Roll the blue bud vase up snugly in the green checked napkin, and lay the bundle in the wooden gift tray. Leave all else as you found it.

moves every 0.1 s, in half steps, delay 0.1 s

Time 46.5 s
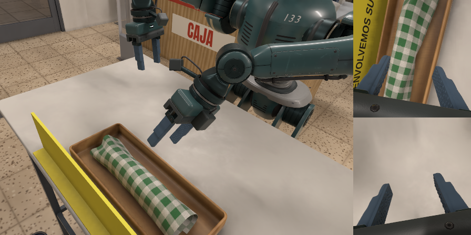C539 R483592424513598488441497419062e470546506 L499593346447584490562547563064e600536348

L531454544500502500500
L520474528
hold
hold
L498500501
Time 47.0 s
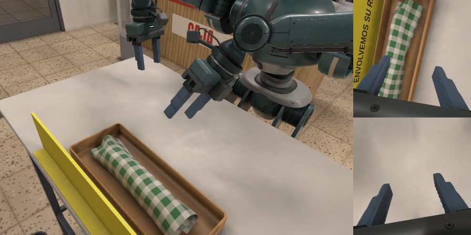C539 R483592424512598488441497419062e470546506 L505584354446584491563547562064e607527350

hold
hold
L498498501
hold
hold
hold
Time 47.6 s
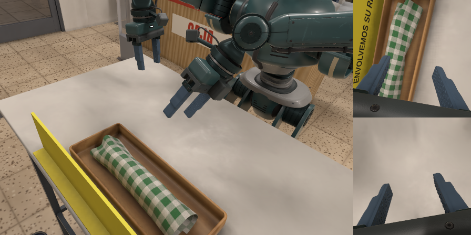C539 R483592424512598488441497419062e470546506 L504584355446584491563547562064e607527350

hold
hold
hold
hold
hold
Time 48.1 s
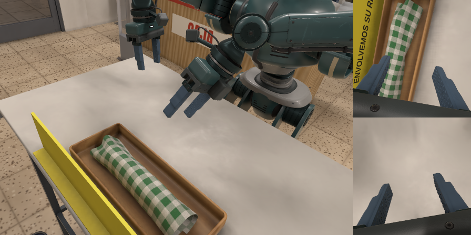C539 R483592424512598488441497419062e470546506 L504584355446584491563547562064e607527350

hold
hold
hold
hold
hold
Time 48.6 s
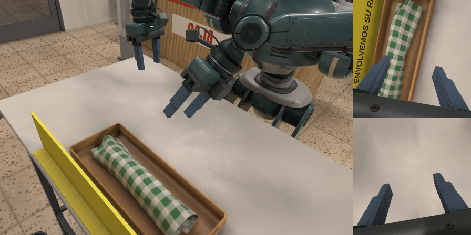C539 R483592424512598488441497419062e470546506 L504584355446584491563547562064e607527350

done
